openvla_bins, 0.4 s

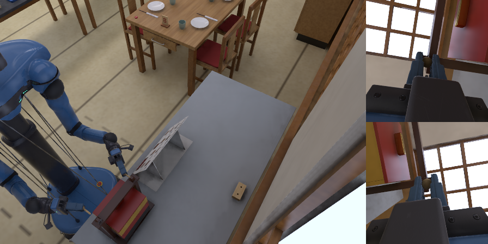R -474 399 1225, 100 4 -4, -1 -58 -82, 16. L -298 256 1326, 45 73 -52, 0 58 82, 16. Base. Camera 1531, 0 -58 -82

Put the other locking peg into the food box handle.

128 128 128 128 128 128 1 131 130 126 128 128 128 1 128 128 128
